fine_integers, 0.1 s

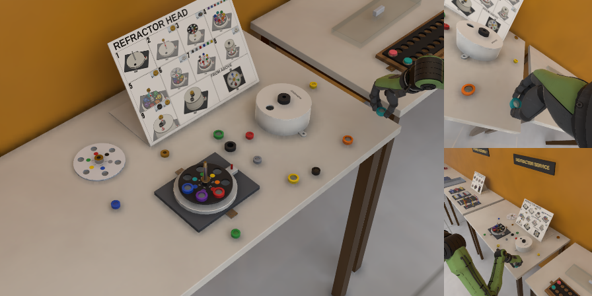R 373 -338 67, 0 0 -100, 75 -66 0, 21, tips 14 28 124, 24 64 126, 6 65 125, -10 40 59. Base. Camera 368 1132 1286, 22 -68 -70, -95 -31 1
37309,-33753,6666,28586,12962,42,2115,1445,2823,12435,2416,6415,12594,627,6461,12501,-972,4018,5915,0,0,0

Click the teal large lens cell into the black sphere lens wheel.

38250,-34153,10446,29401,11004,-26,638,1675,4578,11936,2256,5380,12287,604,5683,12212,-972,4117,5661,-2,0,-2
